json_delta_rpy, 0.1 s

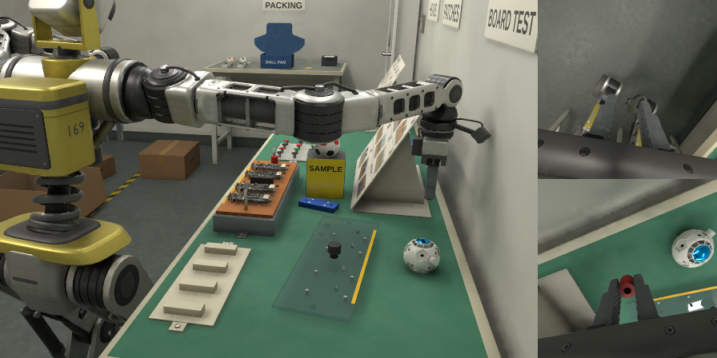R 239 -713 917, 0 0 -100, -100 0 0, 18. L 326 130 939, 0 0 -100, 32 -95 0, 30. Base. Camera -803 -717 1291, 89 31 -33, 33 -94 0

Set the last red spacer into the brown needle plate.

{"right": {"grip": 0.11}, "base": {"forward": -2.5, "left": 0.0, "turn_left": 0.0}}
